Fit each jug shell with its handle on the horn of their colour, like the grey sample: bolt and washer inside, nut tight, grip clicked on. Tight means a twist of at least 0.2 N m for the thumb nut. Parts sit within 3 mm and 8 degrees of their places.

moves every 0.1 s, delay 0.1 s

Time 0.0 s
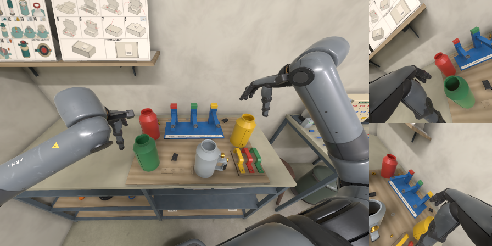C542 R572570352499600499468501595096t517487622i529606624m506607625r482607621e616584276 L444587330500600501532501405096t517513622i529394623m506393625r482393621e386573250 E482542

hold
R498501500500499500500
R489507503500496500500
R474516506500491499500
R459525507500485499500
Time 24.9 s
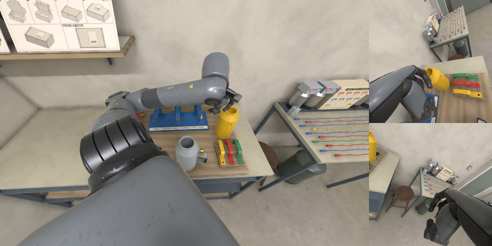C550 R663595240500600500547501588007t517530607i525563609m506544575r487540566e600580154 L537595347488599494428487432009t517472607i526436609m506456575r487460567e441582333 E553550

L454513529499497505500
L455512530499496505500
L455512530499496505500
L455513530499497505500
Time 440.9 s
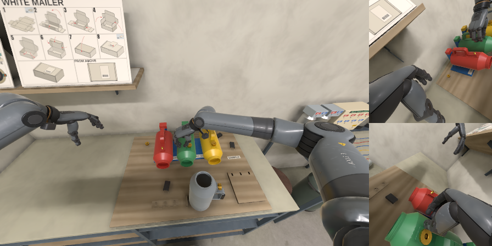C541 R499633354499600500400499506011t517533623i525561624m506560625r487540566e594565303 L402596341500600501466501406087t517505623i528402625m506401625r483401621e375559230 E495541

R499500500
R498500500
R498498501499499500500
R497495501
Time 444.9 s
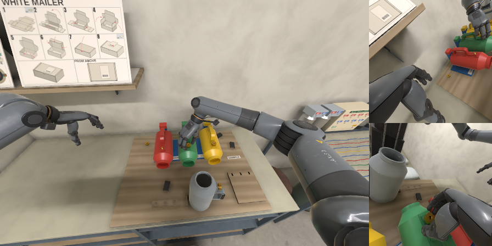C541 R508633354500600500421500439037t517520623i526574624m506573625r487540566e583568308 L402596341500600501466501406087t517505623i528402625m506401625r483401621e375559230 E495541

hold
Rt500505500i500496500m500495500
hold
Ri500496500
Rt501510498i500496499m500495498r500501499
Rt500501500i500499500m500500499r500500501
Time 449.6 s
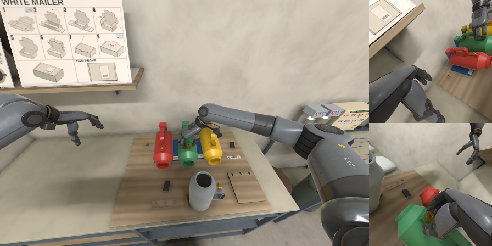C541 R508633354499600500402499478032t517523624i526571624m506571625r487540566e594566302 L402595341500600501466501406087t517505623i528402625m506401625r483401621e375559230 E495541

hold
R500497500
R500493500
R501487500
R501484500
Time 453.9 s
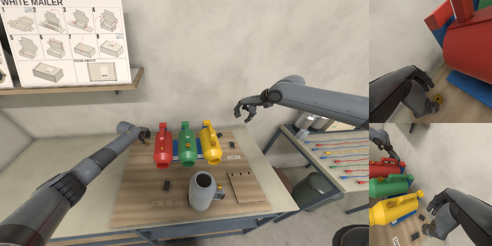C541 R575597369499600500447500584032t517523624i526571624m506571625r487540567e624538266 L437663392500600500474501403036t517480623i526427624m506427625r487460566e417595281 E495541

hold
R501501501500500500500
R500500500
L500500499
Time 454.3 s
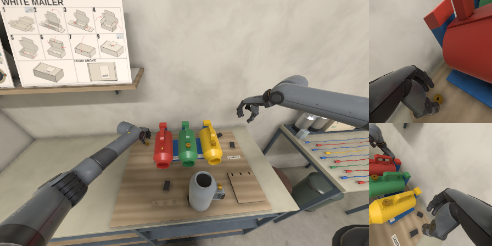C541 R577597369500600500449500586032t517523624i526571624m506571625r487540567e624538266 L437663392500600501475501403036t517480623i526427624m506427625r487460566e417595281 E495541

hold
hold
hold
hold
L499500501
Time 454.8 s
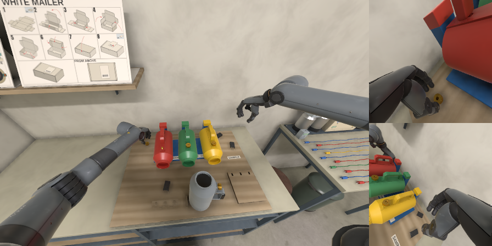C541 R577597369500600500449500586032t517523624i526571624m506571625r487540567e624538266 L437663391500600501475501403036t517480623i526427624m506427625r487460566e417595281 E495541

hold
hold
hold
L501502499
L501505499
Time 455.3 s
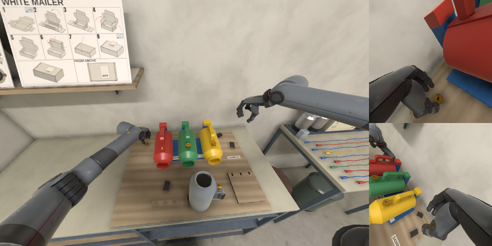C541 R577597369500600500449500586032t517523624i526571624m506571625r487540567e624538266 L437664392500600501475501403036t517480623i526427624m506427625r487460566e418595281 E495541

L500511499
L501514500500499500500
L501515500
L500513500
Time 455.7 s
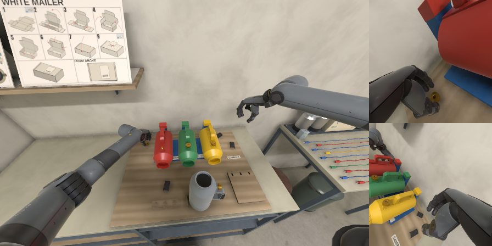C541 R577597369500600500449500586032t517523624i526571624m506571625r487540567e624538266 L437669391500600501476501403036t517480623i526427624m506427625r487460566e421597282 E495541

L500509500
L500505500
hold
hold
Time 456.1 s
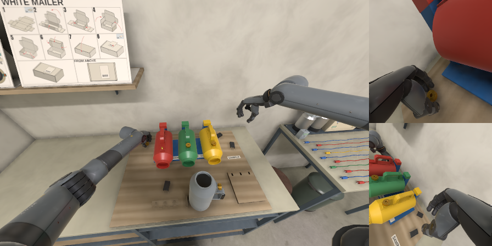C541 R577597369500600500449500586032t517523624i526571624m506571625r487540567e624538266 L437672392500600501475501403036t517480623i526427624m506427625r487460566e423597283 E495541

Lt500497500i500502500m500503500
Lt500495500i500504500m500505500
Li500504500m500505500
Lt500496500i500504500m500505500
Lt500496500i500504500m500505500
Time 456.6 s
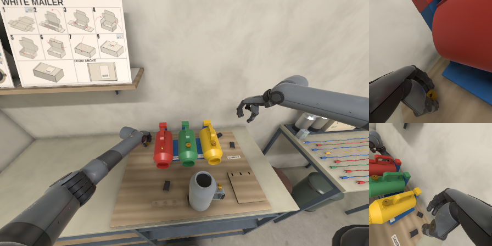C541 R577597369500600500449500586032t517523624i526571624m506571625r487540567e624538266 L437672392500600501476501403027t517475623i526431624m506433625r487460566e422597283 E495541

Li500504500m500505500
Lt500497500i500504500m500505500
Lt500501500i500504500m500501500
Li500504500
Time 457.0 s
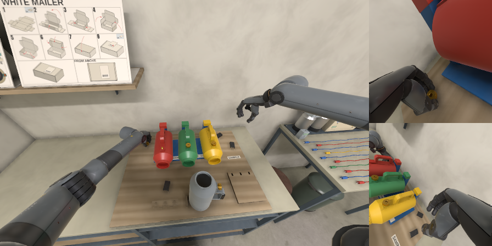C541 R577597369500600500449500586032t517523624i526571624m506571625r487540567e624538266 L437672392500600501476501403021t517473624i525436625m506437625r487460566e422597283 E495541

Li500505500
Lt500497500i500500499m500502499
Lt501492498i500501499m500504498r500500499
Lt501490498i500501499m500505498r500500497
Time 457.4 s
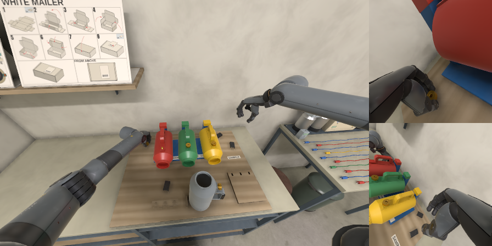C541 R577597369500600500449500586032t517523624i526571624m506571625r487540567e624538266 L437672392500600501476501403020t517473624i525437624m506437624r487460566e422597283 E495541

Lm500504499
Lt500494499i500503500r500500497
Lr500500497
Li500503499
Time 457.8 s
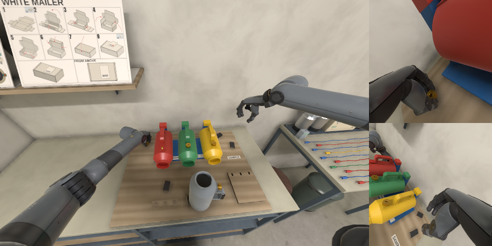C541 R577597369500600500449500586032t517523624i526571624m506571625r487540567e624538266 L437672392500600501476501403019t517472623i525437625m506437625r487460562e422597283 E495541

Lr500500497
L500497500
L500491499t500493498r500499497
L501482498500501500500
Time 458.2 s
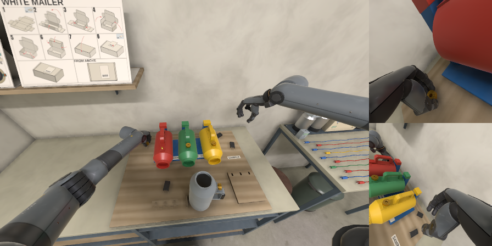C541 R577597369500600500449500586032t517523624i526571624m506571625r487540567e624538266 L438670391500600501476501403019t517473623i525437624m506437625r487459559e421597282 E495541

L503473496500502500500
L507462493500503500500r500499499e476493491
L510456489500504500500t501492498i500503499m500505498r500499499e474490490
L512453486500506500500t501491498i500504499
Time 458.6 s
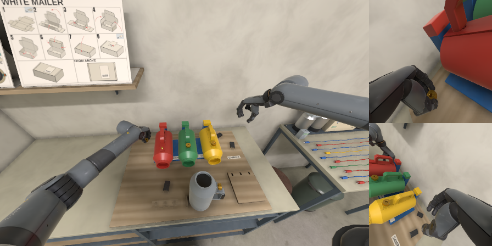C541 R577597369500600500449500586032t517523624i526571624m506571625r487540567e624538266 L440656389500600501472501404018t517472623i525437624m506437625r487458557e412595278 E495541

L513451486499507500500t501490498m500506498r500499499
L514451484499507500500
L517454482499508500500
R500500500 L520459478499510500500
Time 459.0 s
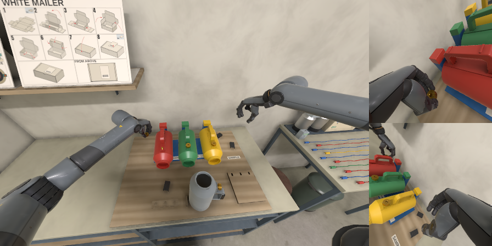C541 R577598369500600500449500586032t517523624i526571624m506571625r487540567e624538266 L446636382500600501462501408018t517472623i525437624m506437625r486457557e404590275 E495541

L524463474500512500500
L528468470500513500500
L531473467499515500500
L533479465499516499500
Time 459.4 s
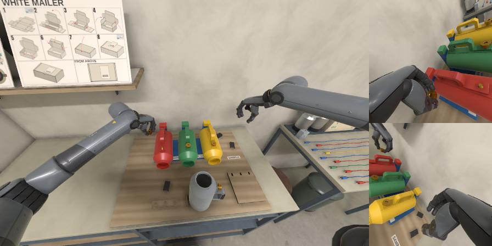C541 R577598369500600500449500586032t517523624i526571624m506571625r487540567e624538266 L458622369499600501445501417018t517472623i525437624m506437625r486457557e399587272 E495541

L533486465499516499500
L531498467499515500500
L527508471499513500500
L520515479499510500500
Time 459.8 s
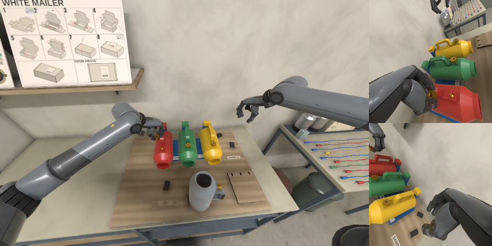C541 R577598369500600500449500586032t517523624i526571624m506571625r487540567e624538266 L471620355499600501428500430018t517472623i525437624m506437625r486457557e397588270 E495541

L512517487500506499500t500493498
L506515494500503499500t500494499i500503500m500505498
L502509498
L500504500m500504498
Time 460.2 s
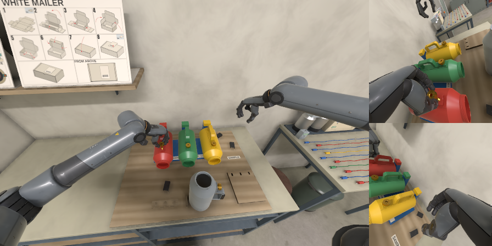C541 R577598369500600500449500586032t517523624i526571624m506571625r487540567e624538266 L474626352500600501424501435019t517473623i525437625m506438625r486457557e398590268 E495541

hold
hold
hold
L500500500
L500501499
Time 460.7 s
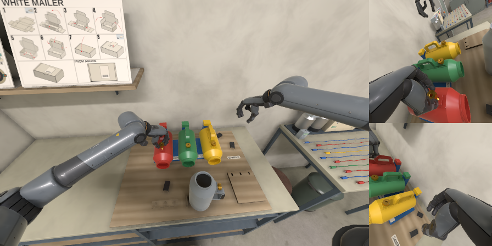C541 R577598369500600500449500586032t517523624i526571624m506571625r487540567e624538266 L474626352500600501424501435019t517473624i525437625m506438624r486457557e398591268 E495541

L500503499
L500503499
L500503500
L500503500
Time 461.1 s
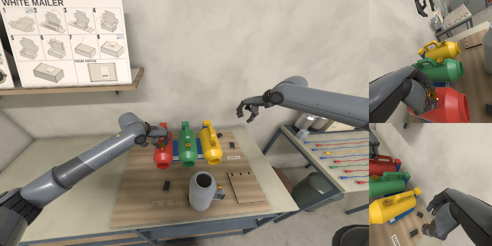C541 R577598369500600500449500586032t517523624i526571624m506571625r487540567e624538266 L474628352500600501424501435019t517473624i525437625m506438624r486457557e398591268 E495541

L499502501
L499502501
L500503500
L500504499
